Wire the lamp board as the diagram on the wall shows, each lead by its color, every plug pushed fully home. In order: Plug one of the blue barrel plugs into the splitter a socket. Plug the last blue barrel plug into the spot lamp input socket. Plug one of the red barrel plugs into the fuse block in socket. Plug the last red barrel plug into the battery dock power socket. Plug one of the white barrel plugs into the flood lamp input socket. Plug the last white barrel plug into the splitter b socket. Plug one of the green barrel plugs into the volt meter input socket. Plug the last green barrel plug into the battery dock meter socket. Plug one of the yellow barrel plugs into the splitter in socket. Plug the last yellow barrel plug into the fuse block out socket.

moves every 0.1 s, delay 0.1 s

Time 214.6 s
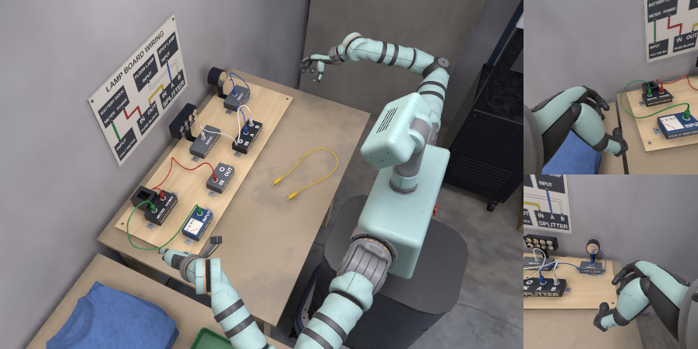C553 R541753545456582464437500578024t513514590i514564591m505537562e647734531 L446753376499586551598510486024t514486590i513436591m505463562e516742295

L511499481503496495500
L509500486501498498500
hold
L501499498
hold
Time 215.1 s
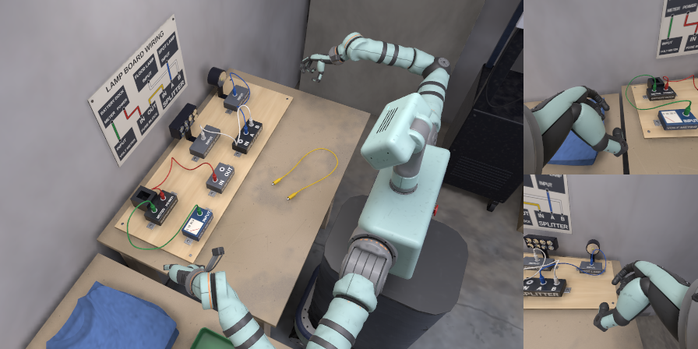C553 R541753545456582464437500578024t513514590i514564591m505537562e647734531 L451753367503583556600500495024t514486590i513436591m505463562e522744291

hold
hold
hold
L502499501
hold
hold
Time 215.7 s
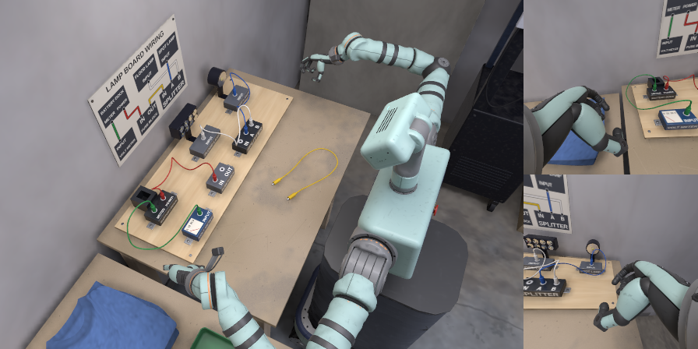C553 R541753545456582464437500578024t513514590i514564591m505537562e647734531 L451753367503583556600500495024t514486590i513436591m505463562e522744291

hold
B499503500
B494512501
B488525502
B482537503
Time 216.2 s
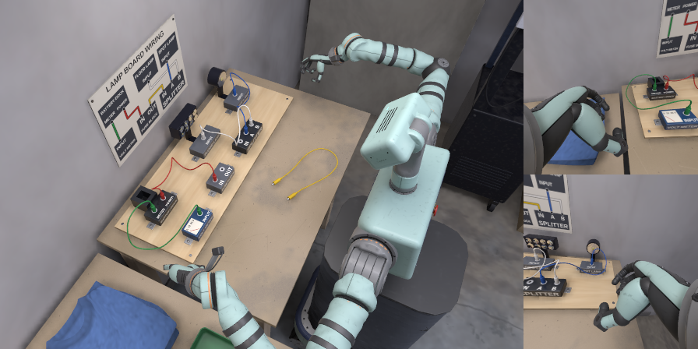C553 R541754545456582464437500578024t513514590i514564591m505537562e647734529 L451753366503583555600500495024t514486590i513436591m505463562e522744289

B478546504
B476550504
B476550504
B478545503
B483535503
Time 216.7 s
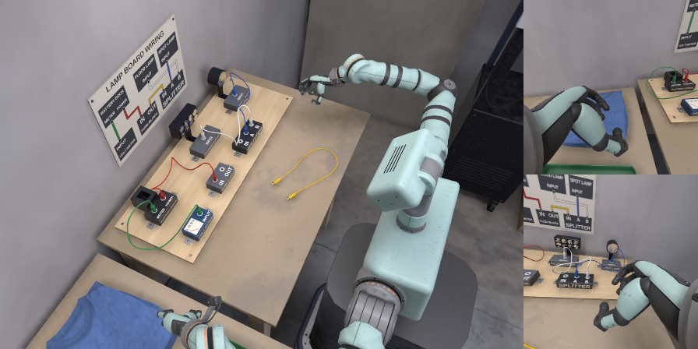C553 R539752517456583464436499577024t513514590i514564591m505537562e645734503 L451753338502583556600500497024t514486590i513436591m505463562e523744261

B489523502
hold
hold
hold
hold
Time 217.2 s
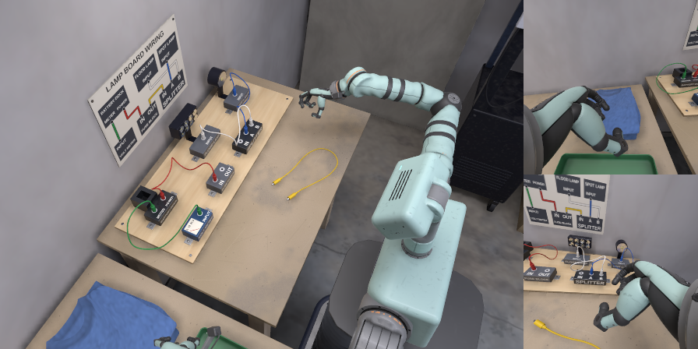C553 R538752502457583464435499576024t513514590i514564591m505537562e644734491 L451753322501583556600500497024t514486590i513436591m505463562e524743249

hold
hold
hold
hold
hold
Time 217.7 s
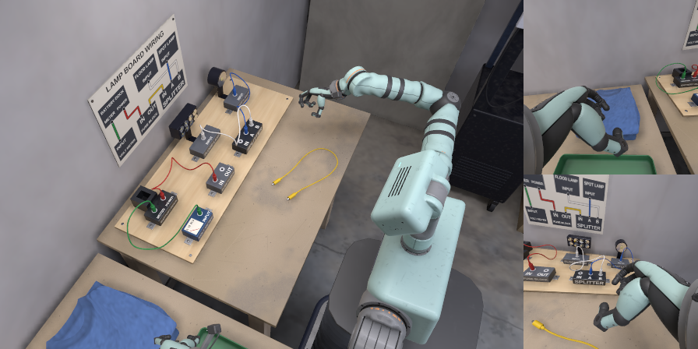C553 R538753503457582464436500576024t513514590i514564591m505537562e644734491 L451753323501583556600500497024t514486590i513436591m505463562e524744249

R496497492
R490497480499500501500
R486508472498500502500
R485522468498500503500
R486531470497500504500
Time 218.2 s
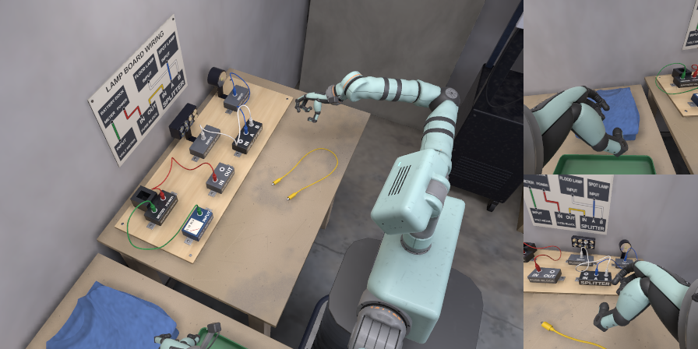C553 R534754496456581463436500577024t513514590i514564591m505537562e642729492 L451753323501583556600500497024t514486590i513436591m505463562e524744249

R488537475497500504500e488496504
R490540478496500504500e487522507
R490541479496500504500e489550507 Le500500500
R489541479497499504500e488564503
R489540480497499503500e489562498
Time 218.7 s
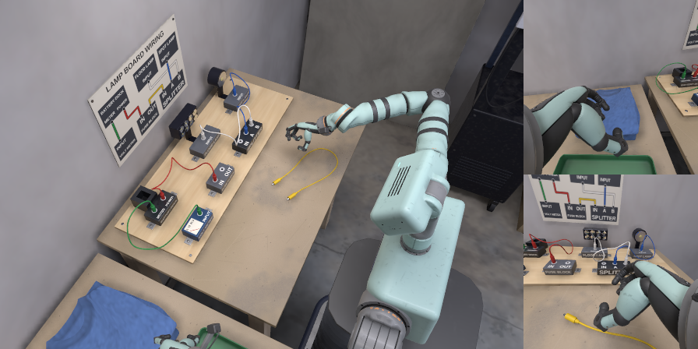C553 R526775482450576458436500577024t513514590i514564591m505537562e637737494 L451753323502583556600500497024t514486590i513436591m505463562e524744249

R490537484497500502500e489552494
R491530487499501502500e491541492
R493522490
R495515494500500501500
R498507497
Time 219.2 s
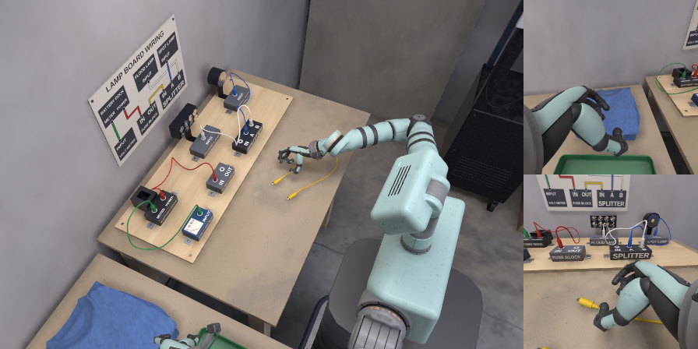C553 R520794474447572456436500576024t513514590i514564591m505537562e631763491 L451753323501583556600500497024t514486590i513436591m505463562e524744249

hold
R501499500
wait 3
R501499501
R502499501
hold
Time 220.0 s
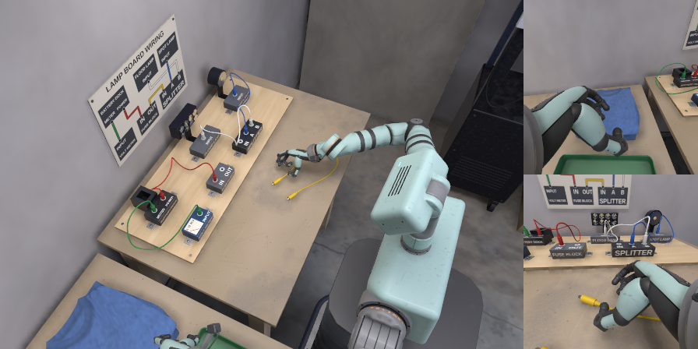C553 R519796473447572455435500576024t513514590i514564591m505537562e631765491 L451753323501583556600500497024t514486590i513436591m505463562e524744249

hold
hold
R493503492t501504500i500495500
R486509485
R486512485500501500500i500495500
R490513489t500502500i500495500
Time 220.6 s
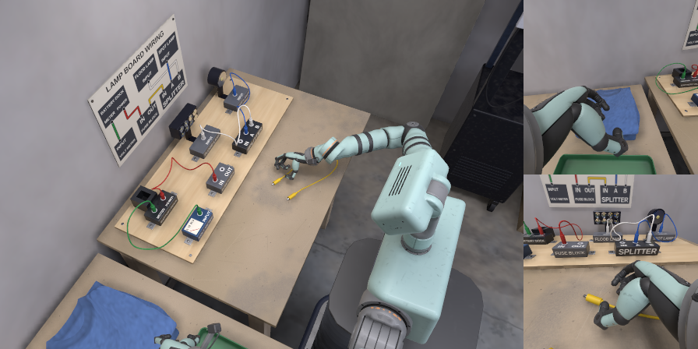C553 R517797471447572455435500576021t514516590i514562591m505537562e627770489 L451753323501583556600500497024t514486590i513436591m505463562e524744249

R495511494t500502500i501495500
R500508499t500503500i501495500
R502504500t500503500i500495500
Rt500503500i500495500
Rt500503500i500495500
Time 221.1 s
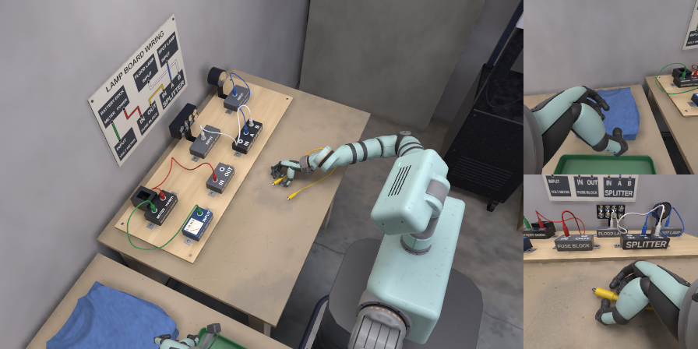C553 R513804467447572456436500577012t514521590i515554591m505537562e624776486 L451753323501583556600500497024t514486590i513436591m505463562e524744249

Rt501504500i501495500
Rt501504500i501495500
Rt500499500i501495500
Rt500499500i500499500
Rt501512494i502490493m500500499
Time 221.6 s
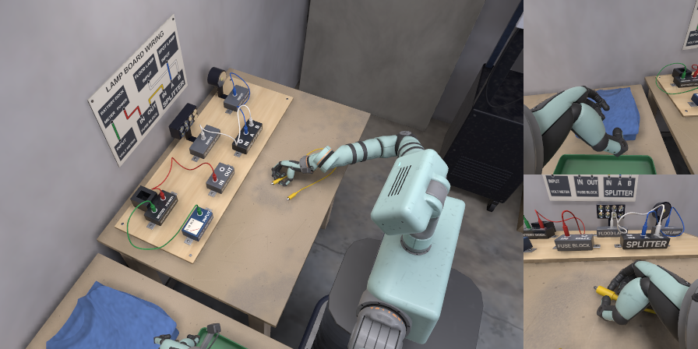C553 R513804467447572456436500577005t515524591i516548592m505536562e624776486 L451753323501583556600500497024t514486590i513436591m505463562e524744249

Rt503525486i504481484m500500497
Rt505530478i507476476
Rt505529479m500500497
Rm500500497
R501497501t504525483i506477480
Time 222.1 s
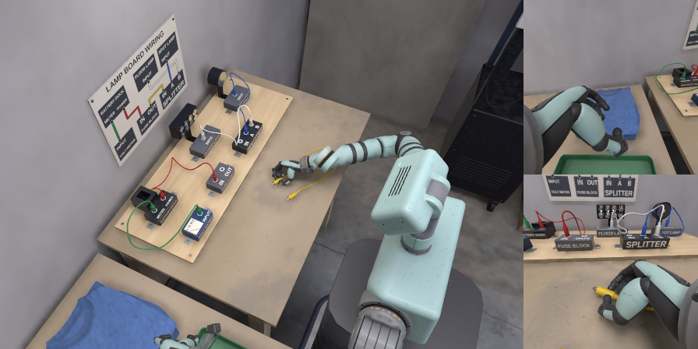C553 R513804467447572456436500577003t515527590i515547592m505537559e624776486 L451753323501583556600500497024t514486590i513436591m505463562e524744249

R500487501501500499500t503521486i505479483m500500497
R499475501503499498500t502518489i504481486
R498469503507497495500t501514492i503485489m500500498
R496469505512496492500m500500498
R495473505515496491500m500500498
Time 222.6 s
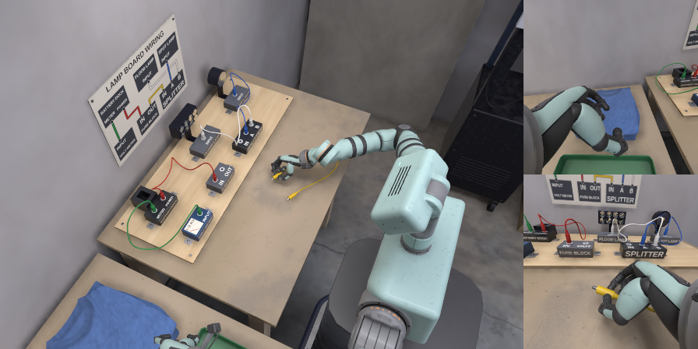C553 R512796468451577459435498576002t515528590i516547592m505537555e621770490 L451753323501583556600500497024t514486590i513436591m505463562e524744249

R494476506515496490500
R493478507515495490500
R493480508515495490500
R492481509515495490500
R491481510515495491500
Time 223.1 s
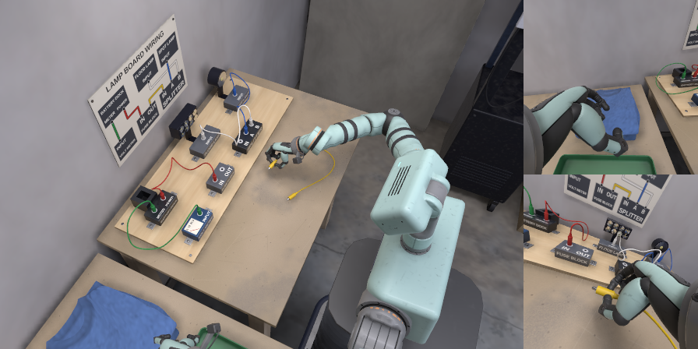C553 R509784473469593480427491568002t514527590i516547592m505537553e608757496 L451753323501583556600500497024t514486590i513436591m505463562e524744249

R490482510515495491500
R490484511515496490500
R489485512515496490500
R488486513515496491500
R488488513515495491500
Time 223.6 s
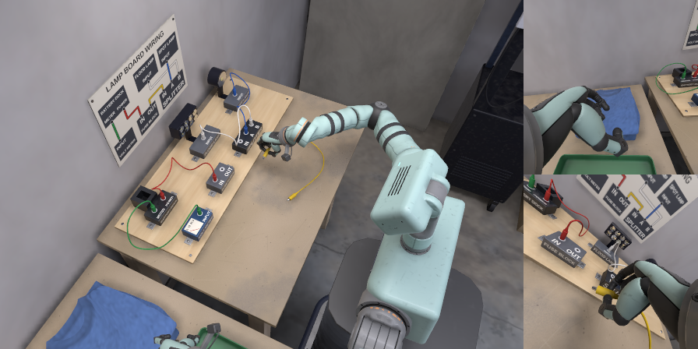C553 R504775480488599505420487558002t514527590i516547592m505537553e595750496 L451753323501583556600500497024t514486590i513436591m505463562e524744249

R488489514515495491500t503516492i503483488m500501499
R487490514515496491500t504519489i504481485
R487492514515496491500t504522486i505479482
R486494515515495490500t504524483i506477479
R486495515515495490500t505527481i507476477
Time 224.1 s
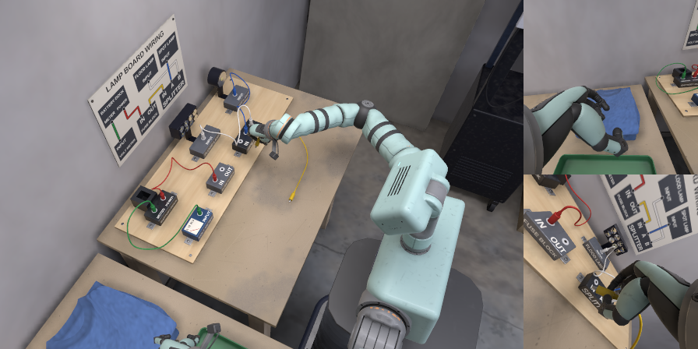C553 R497770488504594533413488547003t514527590i515547592m505538553e583746493 L451753323501583556600500497024t514486590i513436591m505463562e524744249

R486497515516495491500t505529478i507474473
R487499515516495491500
R487501515515496491500
R487504515515496491500
R487507515515495491500
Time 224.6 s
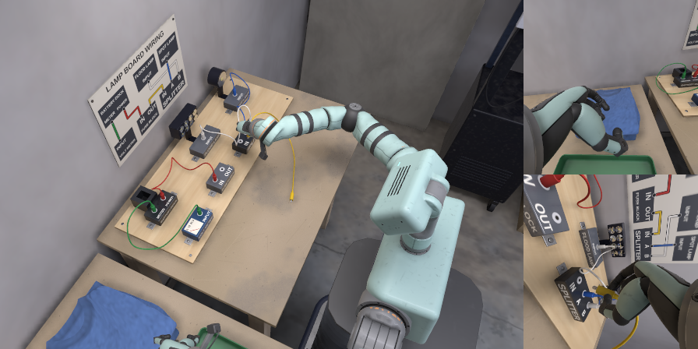C553 R489769497516581556407493537002t514528590i515547592m505538552e573745488 L451753323501583556600500497024t514486590i513436591m505463562e524744249

R487511514514495492500
R488519513511496494500
R490525512508497496500
R494523508504499498500
R498517503t506530475i508471471
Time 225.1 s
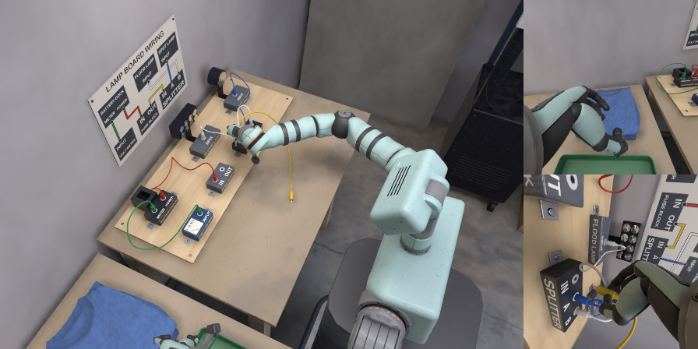C553 R481777506523560576404500529002t514528590i515547592m505538552e566748484 L451753323501583556600500497024t514486590i513436591m505463562e524744249

R501510501t505529477i507472473
R502504501t505526481i507474477m500500499
Rt504523485i506476481m500501498
Rt503519488i505479485
Rt502517490i504481487
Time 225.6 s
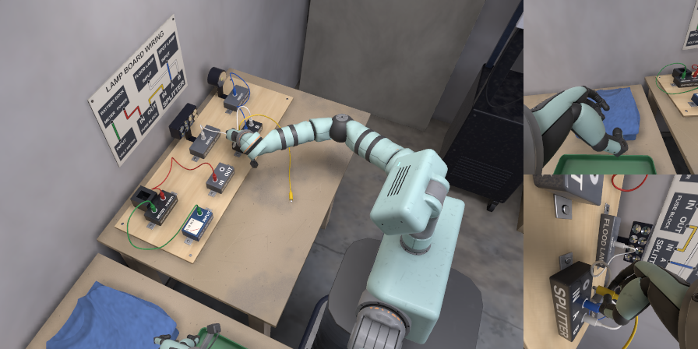C553 R481783507523560577404500529002t514528591i515547593m505538552e565750483 L451753323501583556600500497024t514486590i513436591m505463562e524744249

Rm500500501
R502499500
R502501499502500501500
R502504498503499502500
R502505498
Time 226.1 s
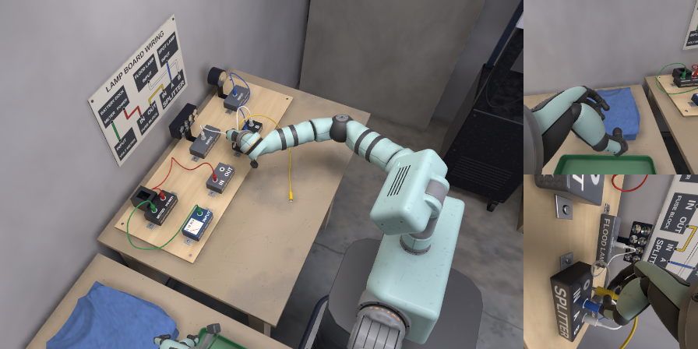C553 R481783507523559578404499529003t514527591i516546593m505539552e565750483 L451753323501583556600500497024t514486590i513436591m505463562e524744249

R502505499
R501504500
R501503501
Rt503520489i504481486m500499501
Rt504522486i505478482
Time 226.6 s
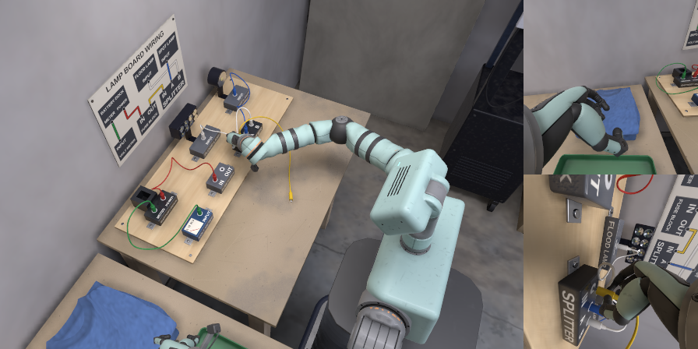C553 R480786506521558579404497528003t513527591i516546593m505539552e566752482 L451753323501583556600500497024t514486590i513436591m505463562e524744249

Rt505525483i506476479
Rt506527480i507474476
Rt507530476i508472471
R503502501t507531474i509471469
R503503501
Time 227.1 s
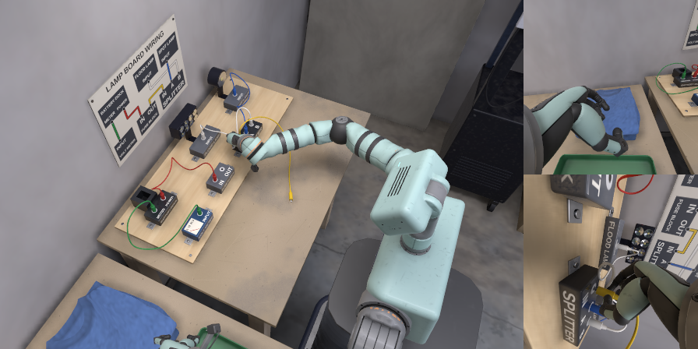C553 R480786506521558579404497528002t513528591i515547593m505538553e566752482 L451753323502583556600500497024t514486590i513436591m505463562e524744249

R503505501
R503507501e499500500
R503509502
R503511502
R503512502
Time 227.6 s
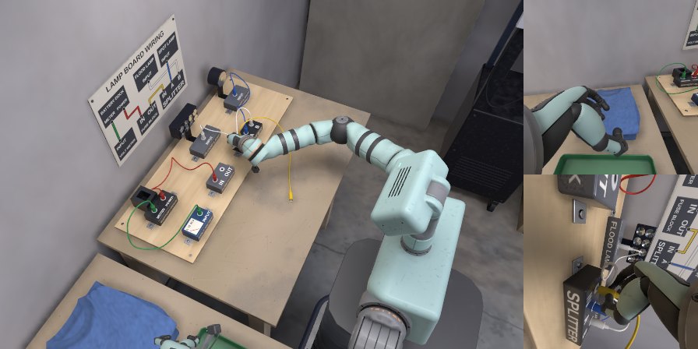C553 R481787506521558579404497528000t513530590i515549593m505538553e566752483 L451753323501583556600500497024t514486590i513436591m505463562e524744249

R503513502
Rt508528477
hold
hold
R501505503
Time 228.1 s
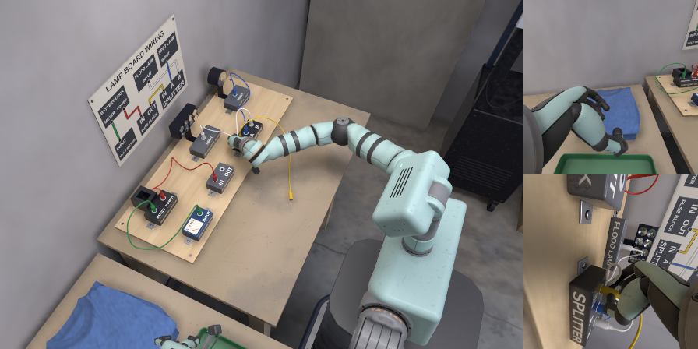C553 R481789506520558579404496528000t511532589i515551593m505538553e566753482 L452753322501583556600500497024t514486590i513436591m505463562e524744249

R500499503
R500497503
R500497503
R501497502
R501497502500501500500
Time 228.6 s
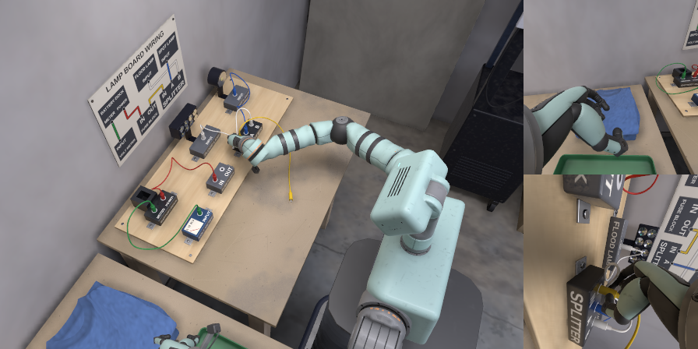C553 R481789506521558579404497528000t512531590i515550593m505538553e566753483 L451753323501583556600500497024t514486590i513436591m505463562e524744249

hold
hold
R502503501t507526480i508471473m500500501
R502507501t504512492i504484488m500499504
R502504501t502494500i500504497m500499507
R502501501t502487501i499512499m500501506
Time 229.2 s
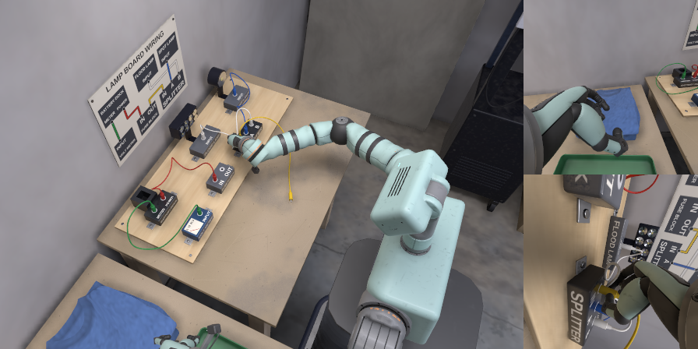C553 R481789506521558579404497528000t512531590i515550593m505538553e566753482 L451753323501583556600500497024t514486590i513436591m505463562e524744249

R502499502t502485502i499514499m500501504
Rm500500502
Rt500496500i499503500m500500503
Rm500500503
R502499501m500500503
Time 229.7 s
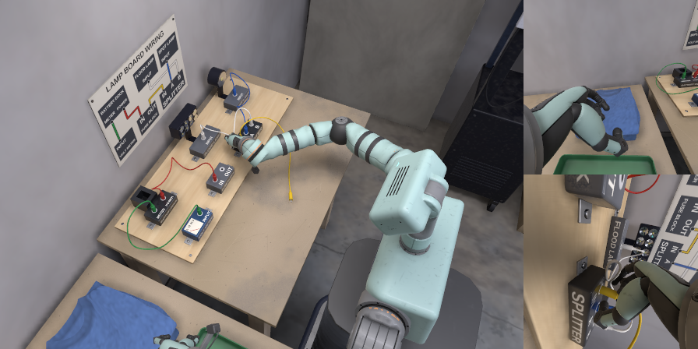C553 R481789506522558578404497528021t514516591i514563591m505537560e566753483 L451753323502583556600500497024t514486590i513436591m505463562e524744249

Ri500499500m500499503
R501498500t499497500i500502500m500499503
R500490492
R500481483499500500500m500500502
R503475475494499501500m500500499
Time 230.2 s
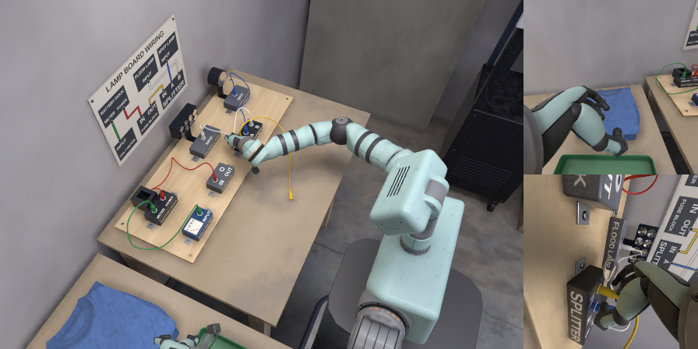C553 R481787505522558578404497528023t513515590i514564591m505536564e566753482 L451753323502583556600500497024t514486590i513436591m505463562e524744249

R507474472488498502500e502489504
R510478477484498502500
R512484482483498502500
R514490485482498502500
R515492486481498502500
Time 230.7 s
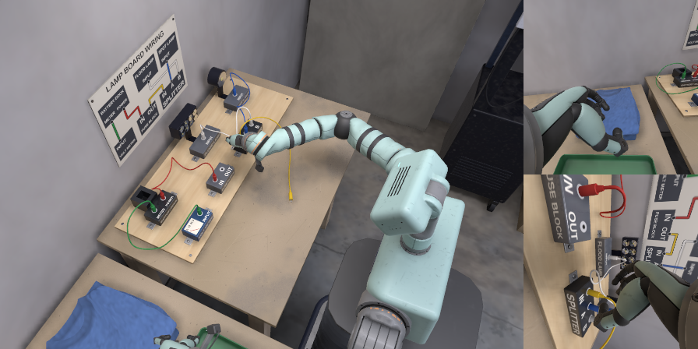C553 R484777493518572567403500526024t513514591i514564591m505536563e568748485 L451753323502583556600500497024t514486590i513436591m505463562e524744249

R516493487481498502500
R518494488482497502500
R519496488482497502500
R520498489481498502500
R520499490481498502500
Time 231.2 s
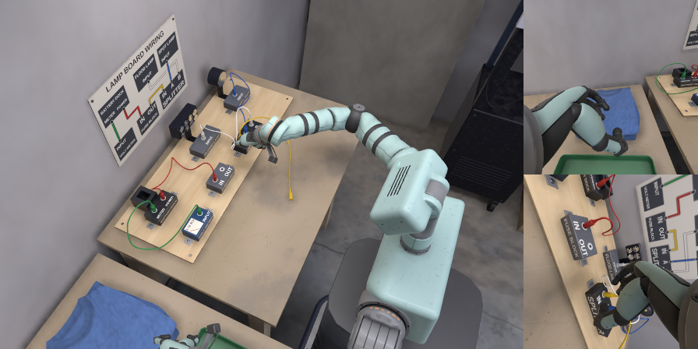C553 R492775483511592537402504520024t513514591i514564591m505536563e578747491 L451753323502583556600500497024t514486590i513436591m505463562e524744249

R520501490482498502500
R520503491482498502500
R520504491481497502500
R521504491481497502500
R521505492482498502500
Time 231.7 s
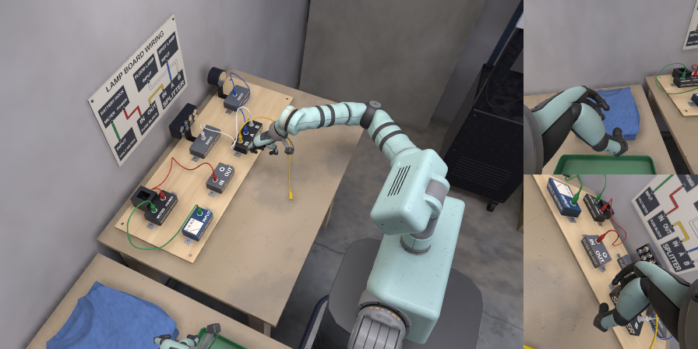C553 R503777476506600504401506514024t513514591i514564591m505536563e592749495 L451753323502583556600500497024t514486590i513436591m505463562e524744249

R520507493482498502500
R519508492482497502500
R518509492482497502500
R518510492482498502500
R518511492482498502500
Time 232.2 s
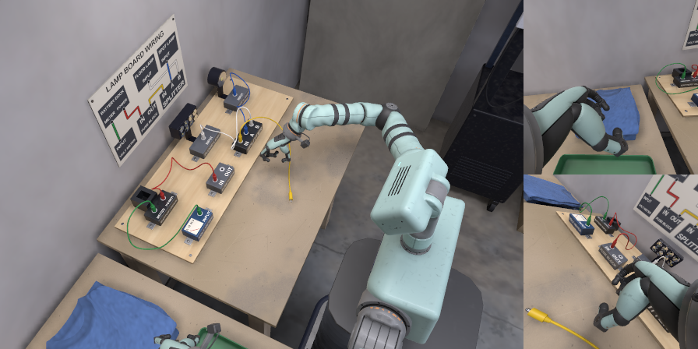C553 R512780471503597474400505507024t513514591i514564591m505536563e606753497 L451753323502583556600500497024t514486590i513436591m505463562e524744249

R517512492482498502500
R515513492482498502500
R514515491482497502500
R513517491484498502500
R510518490488498502500
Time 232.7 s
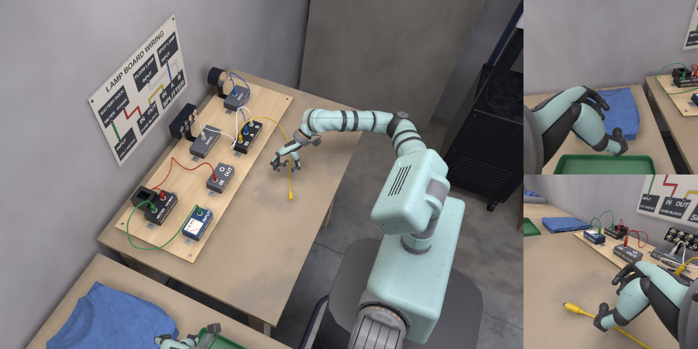C553 R521788465501580441400502501024t513514591i514564591m505536563e617762494 L451753323502583556600500497024t514486590i513436591m505463562e524744249

R507517490492499501500
R505514491496499500500
R503507495
R501501498
hold
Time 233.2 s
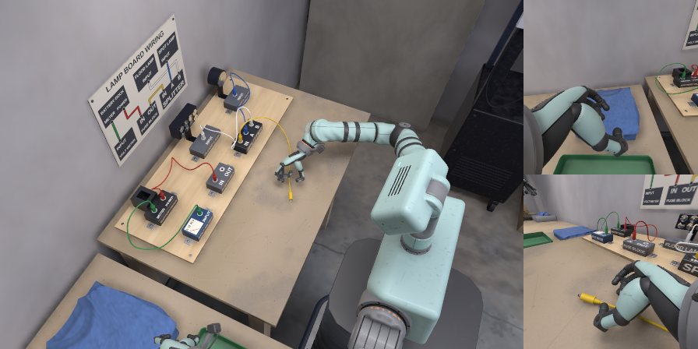C553 R524796460501572430400500499024t513514591i514564591m505536563e620770490 L451753323501583556600500497024t514486590i513436591m505463562e524744249

hold
R501503488t500503500i500497500
R501508478500499500500t501505500i501495500
R501512478
R501514484500499500500i501495500
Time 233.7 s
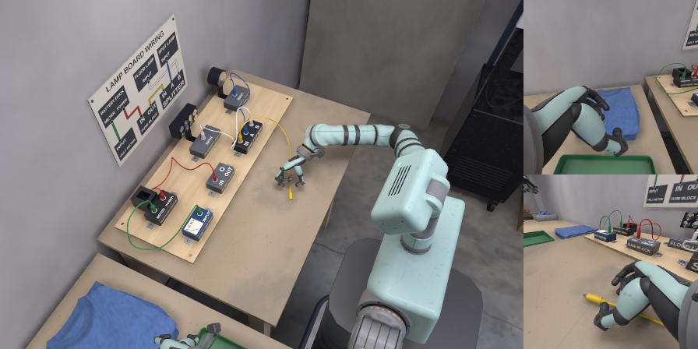C553 R524797457501572431400500499022t513515591i514563591m505536563e620772490 L451753323501583556600500497024t514486590i513436591m505463562e524744249

R501512492i500495500
R501508497t500502500i500495500
R501503500t500503500i500495500
R501500500t500504500i500495500
R501499500t501504500i501495500
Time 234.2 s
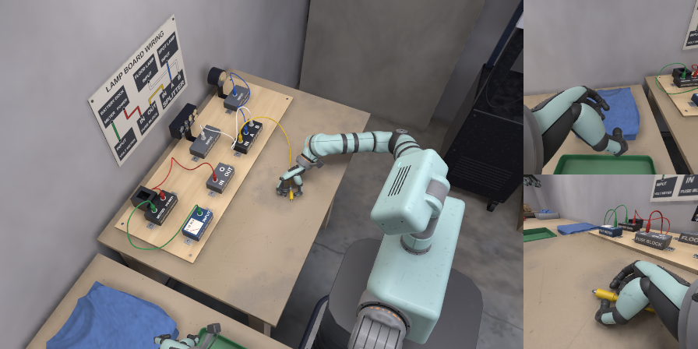C553 R524804451502572430400500498013t514520591i515554591m505536563e620775488 L451753323501583556600500497024t514486590i513436591m505463562e524744249

Rt501504500i501495500
Rt500504500i500495500
Rt500501500i501495500
Rt499498500i500495500
Rt500506497i501495497m500501499
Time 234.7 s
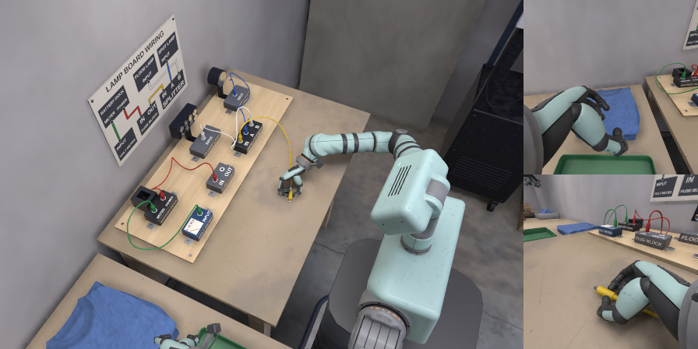C553 R524804451502572430400500498005t515525591i515548592m505536563e620775488 L451753323501583556600500497024t514486590i513436591m505463562e524744249

Rt502519489i503485488m500500498
Rt504529481i506479479m500500497
Rt505529479i507477476
Rt505530479i507475476m500500497
R501497500t504526483i506477480m500500497
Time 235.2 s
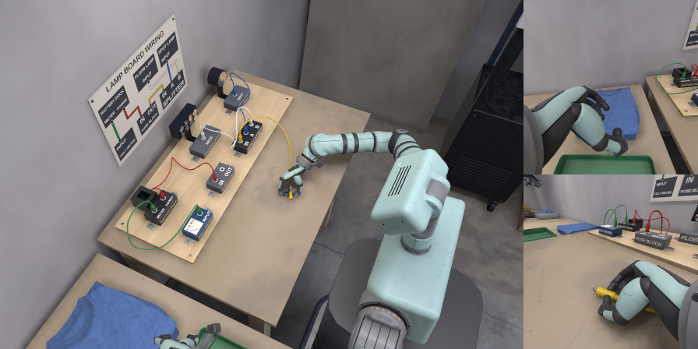C553 R524804451502572431400500498003t514526590i516546592m505537560e620775488 L451753323501583556600500497024t514486590i513436591m505463562e524744249

R500487500501499501500t504524484i506478481
R498476500502498503500i506478480m500500497
R496471501505495506500t504520488i505480484
R494471502509492509500t503516491i504484487m500500497
R493474503511491511500t503515491i504484488
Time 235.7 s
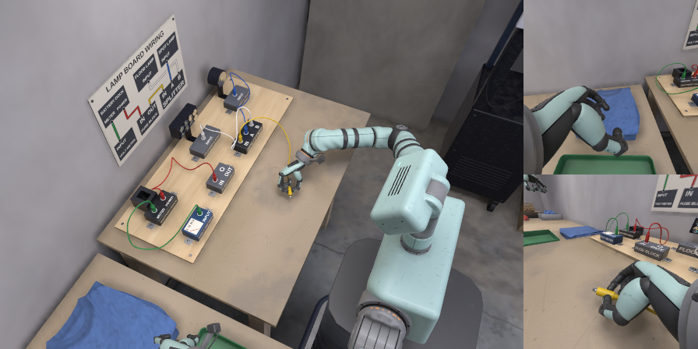C553 R523796452501575434400496494002t514527591i515547593m506537556e618772490 L451753323501583556600500497024t514486590i513436591m505463562e524744249

R492478503510491511500t503515492m500500498
R491480503510491511500
R490481503511491511500
R489482503511490511500m500501499e484501500
R488483504510490511500
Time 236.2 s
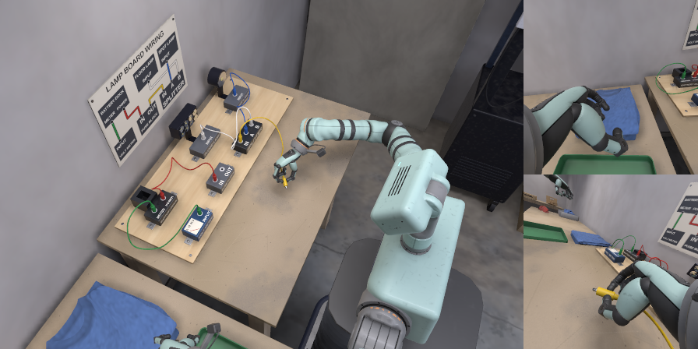C553 R518785454496585448405481477003t514527590i515546593m506537553e612768492 L451753323501583556600500497024t514486590i513436591m505463562e524744249

R487484504510491511500
R487485505511491511500
R486486505511491511500
R486486505511491511500t503517491i504484487
R485488505511491511500t504520489i505481484
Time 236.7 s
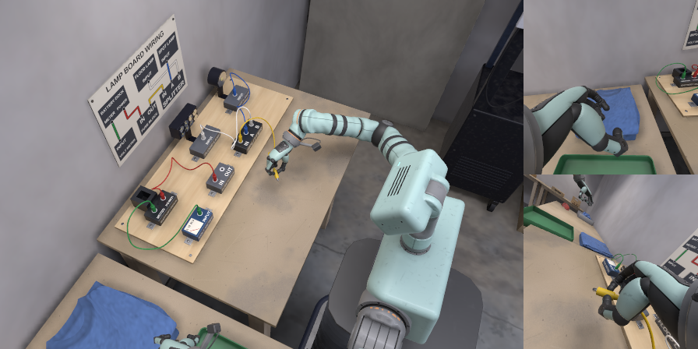C553 R509777457484593467418469452003t514527590i515546593m506538553e603768491 L451753323501583556600500497024t514486590i513436591m505463562e524744249

R484489505511491511500t504523486i506479481
R484489506511491511500t504525483i506477478
R484490506511491511500t505528480i507475475
R484491506510491512500t506530477i508474471
R483493506510491511500
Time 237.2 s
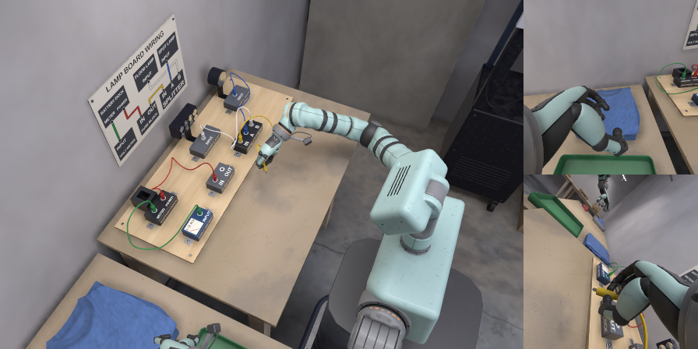C553 R499771461469593482435466432003t514527590i515546593m506538553e593767490 L451753323501583556600500497024t514486590i513436591m505463562e524744249

R483494506511491511500
R483494506511491511500
R482495506511492511500
R482496506511492511500t506527479i508474472
R483497506511491511500
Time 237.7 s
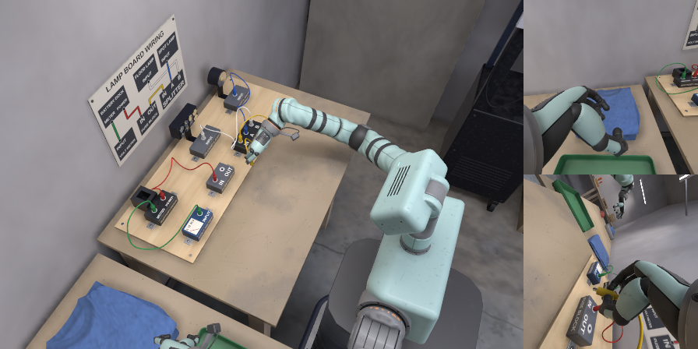C553 R490769464454589492453469417002t514528591i515547593m506538553e583767487 L451753323501583556600500497024t514486590i513436591m505463562e524744249

R483499506511491511500
R482500507511491512500t503525482i507476476
R483502507511491511500t502522486i506478480m500501499
R483503506511491511500t502518490i505481484m500501498
R483505506511491511500t501516491i504483486m500500499
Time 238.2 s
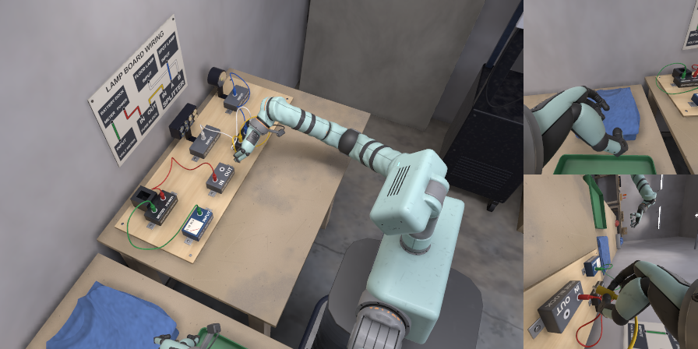C553 R479769468437578500475480405002t516527591i515547592m506538553e574768482 L451753323501583556600500497024t514486590i513436591m505463562e524744249

R483507507511491511500
R484511507510492511500t502519489i505481483m500500501
R485518506508494509500t501516492i504483487
R486524505506496506500t502519489i505481484m500500501
R491521504t503522487i506479481
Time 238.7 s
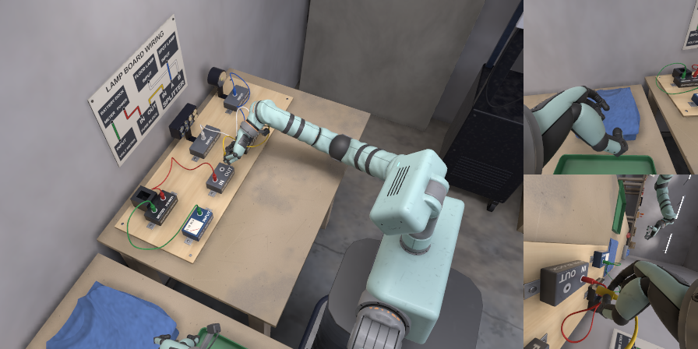C553 R468774471423564502494495400003t516527590i515546592m506538552e567769476 L451753323501583556600500497024t514486590i513436591m505463562e524744249

R497515502t503525484i506477478
R501508501
R502503501t502521488i505480482m500500499
Rt501517491i504482486
Rt501514493i504484488
